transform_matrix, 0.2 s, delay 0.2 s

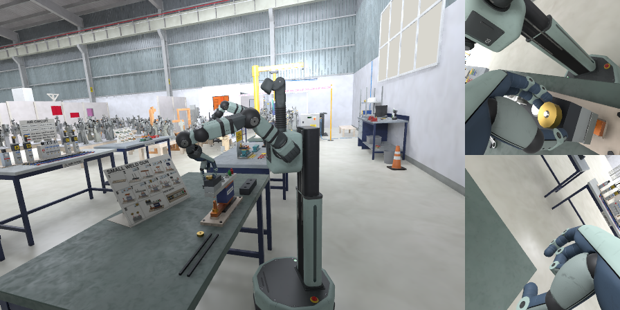R 510 -408 314, 0 0 -100, 98 -20 0, 26, tips 13 13 91, 13 66 91, 5 37 62, -8 34 55. L 466 360 227, 0 0 -100, 78 62 0, 36, tips 12 -15 104, 21 -63 106, 5 -64 106, -8 -36 49. Base. Camera 392 1399 518, -3 -98 -19, -100 5 -6
right matrix: 0.198 0.980 0.003 0.510 0.980 -0.198 -0.003 -0.408 -0.002 0.003 -1.000 0.314; gripper: 0.026; thumb: 0.013 0.013 0.091; index: 0.013 0.066 0.091; middle: 0.005 0.037 0.062; ring: -0.008 0.034 0.055
left matrix: -0.623 0.782 0.001 0.466 0.782 0.623 0.003 0.360 0.002 0.003 -1.000 0.227; gripper: 0.036; thumb: 0.012 -0.015 0.104; index: 0.021 -0.063 0.106; middle: 0.005 -0.064 0.106; ring: -0.008 -0.036 0.049
base: 0.000 0.000 0.000

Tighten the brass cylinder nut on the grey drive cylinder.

right matrix: 0.198 0.980 0.003 0.510 0.980 -0.198 -0.003 -0.408 -0.002 0.004 -1.000 0.314; thumb: 0.013 0.012 0.091; ring: -0.008 0.034 0.056
left matrix: -0.999 0.040 0.005 0.465 0.040 0.999 0.004 0.359 -0.005 0.004 -1.000 0.227; gripper: 0.037; thumb: 0.013 -0.015 0.104; index: 0.020 -0.064 0.106; ring: -0.008 -0.034 0.055
